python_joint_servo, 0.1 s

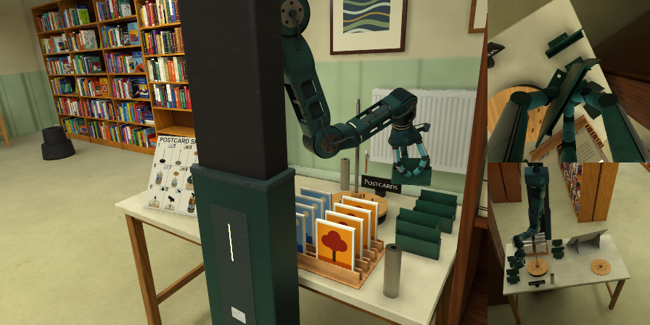R joints 34 12 103 24 -88 116, 438 -221 896, 0 -26 -97, -86 -49 13, 16, tips 0 -24 152, 11 6 149, -10 6 151. Torso joints 746. Base. Camera -695 -528 1333, 70 63 -32, 64 -76 -8
arm.servo_j([0.585, 0.201, 1.790, 0.417, -1.543, 2.031])
arm.gripper.move(0.016)
arm.move_thumb(0.000, -0.024, 0.152)
arm.move_index(0.011, 0.006, 0.149)
arm.move_middle(-0.010, 0.006, 0.151)
torso.move(0.746)
base.move(0.000, 0.000, 0.000)

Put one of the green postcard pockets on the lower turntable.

arm.servo_j([0.659, 0.052, 1.903, 0.559, -1.661, 1.763])
arm.gripper.move(0.001)
arm.move_thumb(0.000, -0.005, 0.143)
arm.move_index(0.010, -0.004, 0.147)
arm.move_middle(-0.002, -0.008, 0.144)
base.move(0.000, 0.000, 0.001)
